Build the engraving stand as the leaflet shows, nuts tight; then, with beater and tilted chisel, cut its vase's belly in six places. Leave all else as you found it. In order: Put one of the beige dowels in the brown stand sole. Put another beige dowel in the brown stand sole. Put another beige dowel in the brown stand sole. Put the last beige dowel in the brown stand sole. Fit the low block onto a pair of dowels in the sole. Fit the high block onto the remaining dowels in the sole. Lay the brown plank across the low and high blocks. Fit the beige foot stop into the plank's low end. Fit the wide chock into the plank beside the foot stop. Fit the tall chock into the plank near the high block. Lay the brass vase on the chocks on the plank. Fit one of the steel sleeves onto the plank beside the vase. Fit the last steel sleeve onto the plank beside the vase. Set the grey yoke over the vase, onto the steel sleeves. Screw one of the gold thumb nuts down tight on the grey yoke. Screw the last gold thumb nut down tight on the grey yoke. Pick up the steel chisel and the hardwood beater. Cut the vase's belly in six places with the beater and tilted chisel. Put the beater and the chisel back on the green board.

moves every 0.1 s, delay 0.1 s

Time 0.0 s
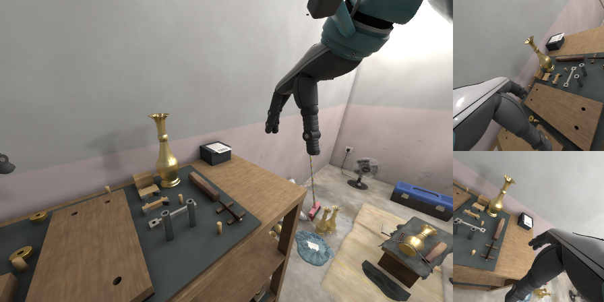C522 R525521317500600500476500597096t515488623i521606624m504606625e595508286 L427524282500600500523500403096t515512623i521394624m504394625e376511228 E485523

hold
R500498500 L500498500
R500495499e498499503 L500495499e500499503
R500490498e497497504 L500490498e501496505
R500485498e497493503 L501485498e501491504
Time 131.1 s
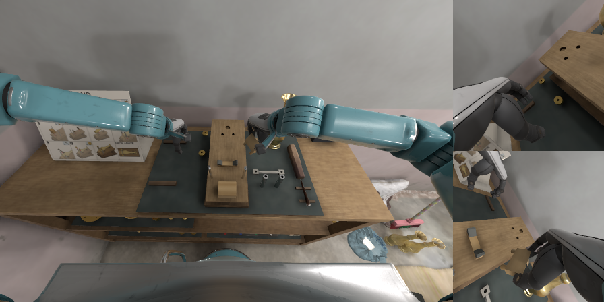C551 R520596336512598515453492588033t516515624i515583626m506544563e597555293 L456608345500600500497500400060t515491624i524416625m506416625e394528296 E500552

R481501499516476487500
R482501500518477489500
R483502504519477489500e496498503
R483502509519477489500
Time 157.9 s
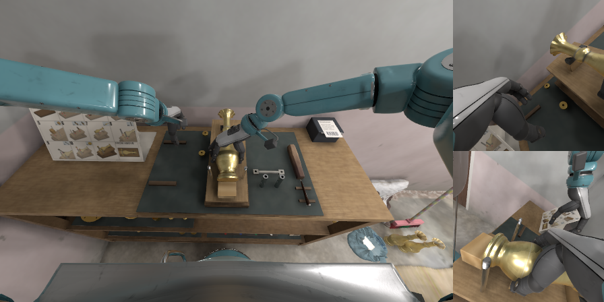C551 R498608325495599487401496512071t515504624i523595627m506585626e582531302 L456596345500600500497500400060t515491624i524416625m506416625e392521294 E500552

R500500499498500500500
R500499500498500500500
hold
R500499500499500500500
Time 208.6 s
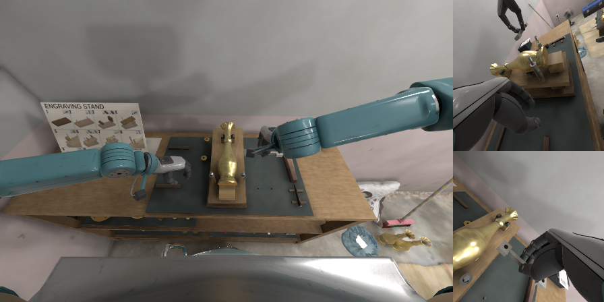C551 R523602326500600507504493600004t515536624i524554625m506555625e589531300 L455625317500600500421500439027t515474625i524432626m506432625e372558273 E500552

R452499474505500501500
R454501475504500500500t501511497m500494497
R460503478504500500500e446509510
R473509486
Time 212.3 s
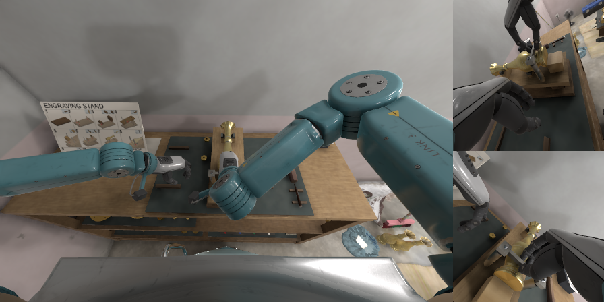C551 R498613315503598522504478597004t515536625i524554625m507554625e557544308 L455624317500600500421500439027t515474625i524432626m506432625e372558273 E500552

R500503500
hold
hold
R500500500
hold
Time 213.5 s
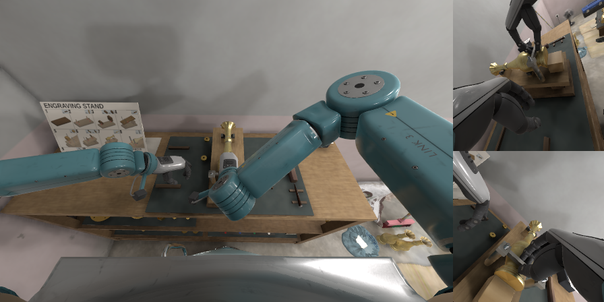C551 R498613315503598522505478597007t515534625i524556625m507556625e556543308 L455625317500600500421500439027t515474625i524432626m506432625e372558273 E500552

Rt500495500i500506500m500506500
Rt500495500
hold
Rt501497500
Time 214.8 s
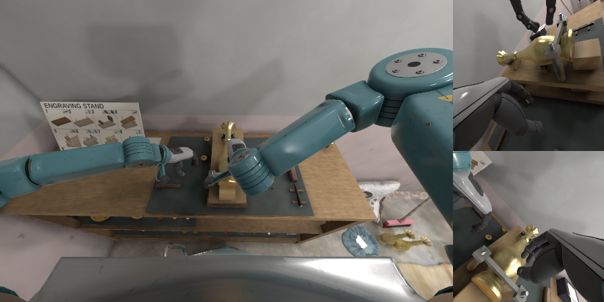C551 R507607326501598517487483598017t516531624i524562625m507562625e576533305 L461632335501600499439500421043t515482625i524424626m506424626e384566283 E500552

R548500521493472498500e572478469 L515518551501480501500e537520526
R550502507492470498500e570488461 L515519549501480500500e540518524
R548502491493471498500e564497457 L514518546501482500500
R544508477494473498500e554507457 L511523537501485500500
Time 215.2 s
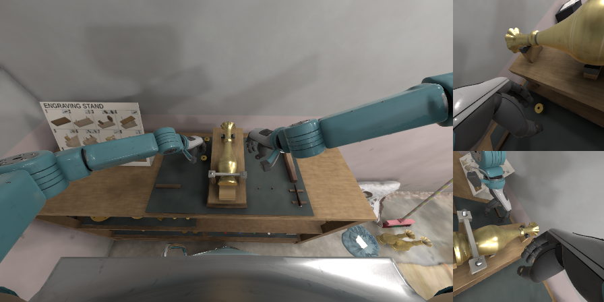C551 R525607330499600508452493587016t516531624i524562625m507562625e598526294 L467638353500600499460499408043t515482625i524424626m506424626e396572291 E500552

R534509470495478499500e542513461 L507522524501490500500
R524511468496484500500e530514468 L503521510
R515509473497489499500e519511477 L500512503
R510506482498493499500e513508484
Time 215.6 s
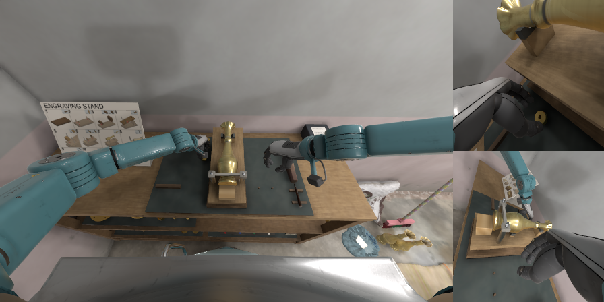C551 R538611317499600502429498570016t516531624i524562625m507562625e616531277 L470647362500600499471499404043t515482625i524424626m506424626e408577295 E500552

R505503491e507506491
R502502497
hold
hold
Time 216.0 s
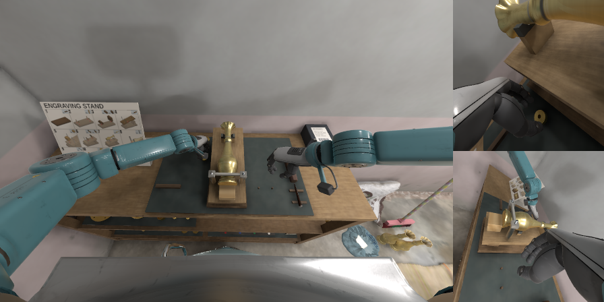C551 R540612314499600500426499567016t516531624i524562625m507562625e620533272 L470647362500600500471500404043t515482625i524424626m506424626e408577294 E500552

hold
L500509500
L500517500
L500520499500500501500
L499516500
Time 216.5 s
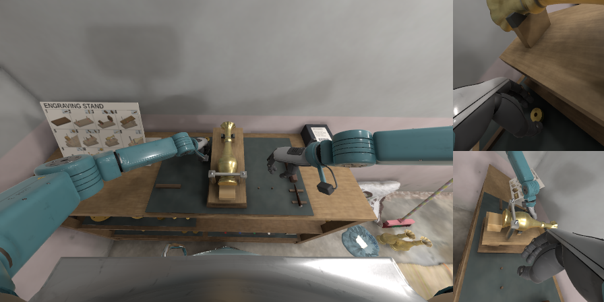C551 R540612314500600500426499567016t516531624i524562625m507562625e620533272 L470652362500600500471500404043t515482625i524424626m506424626e409579294 E500552

L499510500
hold
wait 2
Lt500493500i500506500m500505500
hold
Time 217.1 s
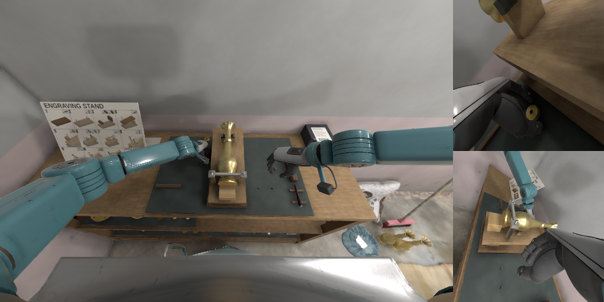C551 R540612314500600500426499567016t516531624i524562625m507562625e620533272 L470655362499600500471500404043t515482625i524424626m506424626e411581293 E500552

Li500506500m500505500
Lt500495500i500506500m500506500
Lt500495500i500506500m500505500
Lt500500499i500506500m500506500
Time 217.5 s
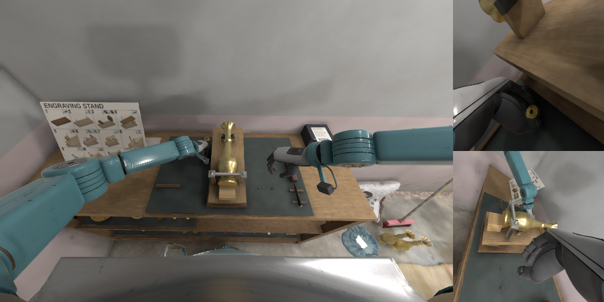C551 R540612314500600500426499567016t516531624i524562625m507562625e620533272 L470655362499600500471500404028t515475625i524433626m506431626e411581293 E500552

Li500502500m500506500
Li500501499m500506499
Lt500498500i500503499m500501499
Lt500491499i499506499m500502499
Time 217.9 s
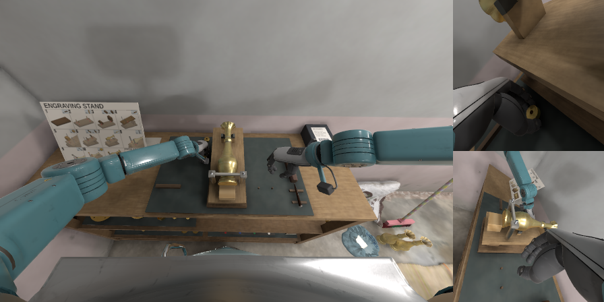C551 R540612314500600500426499567016t516531624i524562625m507562625e620533272 L470655362499600500471500404026t515477624i524435626m506437626e411581293 E500552

Lt501486497i499508498m500503498
Lm500504498
Lm500505498
L500500500
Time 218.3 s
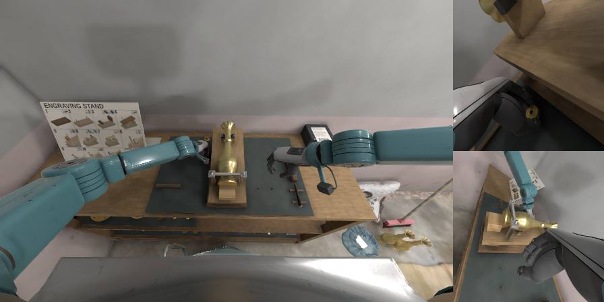C551 R540612314500600500426499567016t516531624i524562625m507562625e620533272 L470655362499600500471500404023t515475624i524436626m506436625e411581293 E500552

hold
hold
L500490499
L500479498501499500500
L501468497
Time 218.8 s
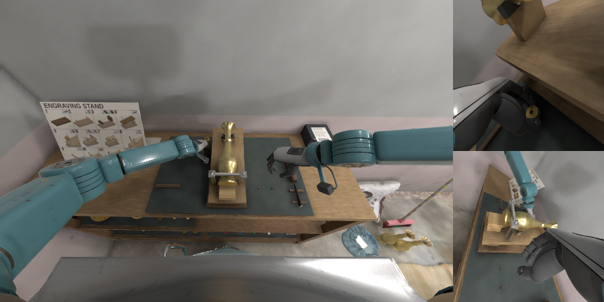C551 R540612314499600500426499567016t516531624i524562625m507562625e620533272 L470651361499600501472500404023t515474624i524436625m506437625e409580293 E500552

L502461494501498500500
L504455491501497499500t502487497i498508498e485483503
L504452489501496499500t502485497i498509498m500506498e486481504
L504451487500496500500t502483496i498510497m500507498
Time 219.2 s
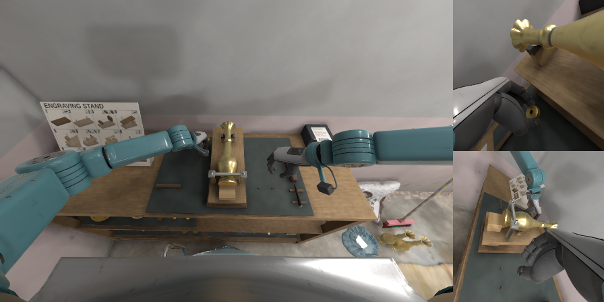C551 R540612314499600500426499567016t516531624i524562625m507562625e620533272 L471633358500600503476503403023t515474624i524436626m506437625e403573294 E500552

L504451487500496500500
L505451487501496500500
L505452485502495500500t502484496
L507457477502493499500e500485506
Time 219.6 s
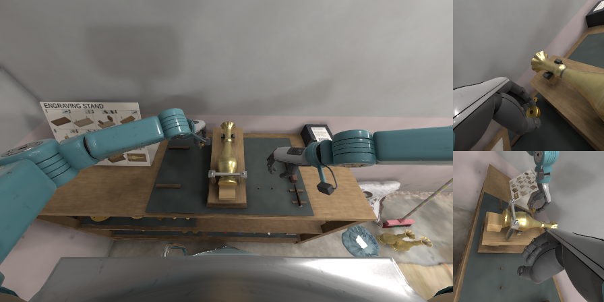C551 R540612314499600500426499567016t516531624i524562625m507562625e620533272 L473612352500600505482505402023t515474624i524437626m506437625e400567296 E500552

L510464469503491499500
L513477461504488499500
L516489454505486499500
L517497451505485499500
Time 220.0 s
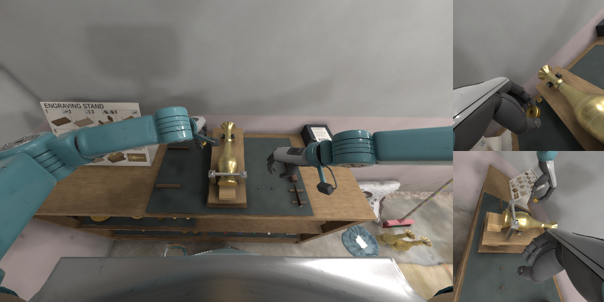C551 R540612314499600500426499567016t516531624i524562625m507562625e620533273 L476602339501599510496510401023t515474624i524437626m506437625e401565297 E500552

L517500451505485499500e533513509
L517501457504487499500e533488519
L515501465503490499500e535449530
L509506475502492500500e533439528
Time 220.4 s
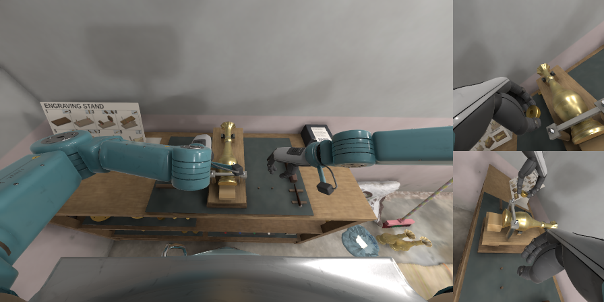C551 R540612314500600500426499567016t516531624i524562625m507562625e620533273 L484602318502598518517518403023t515474624i524437626m506437625e417561305 E500552

L502512486501493501500e526462515
L501514494e515486506
L501508498500499500500e506496502
hold
